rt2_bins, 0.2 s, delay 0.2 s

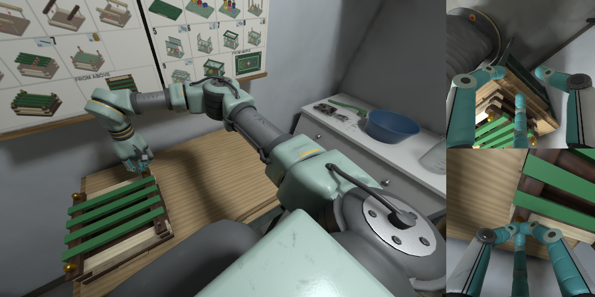R 534 -5 268, 1 1 -100, 27 96 2, 0, tips 0 -8 147, 5 2 146, -9 3 147. L 299 403 297, 0 -1 -100, 29 96 0, 49, tips 0 33 147, 28 -17 146, -28 -16 147. Base. Head -34 46. Camera 87 -42 717, 58 -40 -71, -57 -82 0

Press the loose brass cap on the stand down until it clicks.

0 129 125 140 127 128 130 216 128 117 129 140 135 129 116 135 130 129 128 128 128 128 128 167 128 128 128 128 128 128 128 128 128 128 128 128 128 128
